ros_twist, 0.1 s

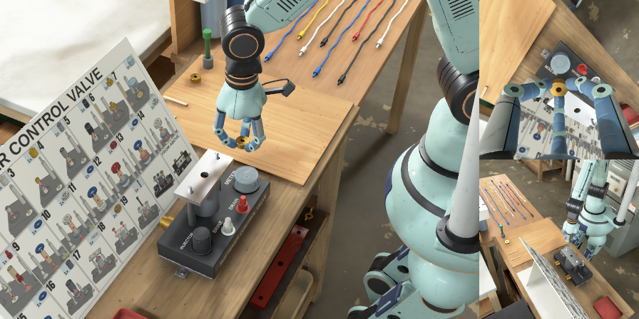R 366 199 178, -1 -1 -100, -16 99 -1, 21, tips 0 -20 146, 17 10 146, -14 8 146. Base. Camera -49 1047 1067, 31 -63 -71, -89 -45 1

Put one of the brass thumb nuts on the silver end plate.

twist: {linear: {x: 0.063, y: 0.216, z: 0.043}, angular: {x: -0.02, y: 0.03, z: 0.57}}
gripper: {position: 0.006}
thumb: {thumb_x: 0.000, thumb_y: 0.000, thumb_z: 0.000}
index: {index_x: 0.000, index_y: 0.000, index_z: 0.000}
middle: {middle_x: 0.000, middle_y: 0.000, middle_z: 0.000}
cmd_vel: {linear: {x: 0.000, y: 0.000}, angular: {z: 0.00}}
